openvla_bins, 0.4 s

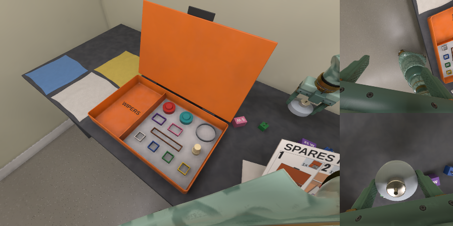R 519 -27 625, 5 52 85, 80 49 -35, 78. L -463 -30 289, 0 58 81, 96 -24 17, 110. Base. Head -17 54. Camera 619, 0 -58 -81

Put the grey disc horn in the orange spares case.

98 125 80 128 128 128 168 128 128 128 128 128 128 255 128 128 128 128 128
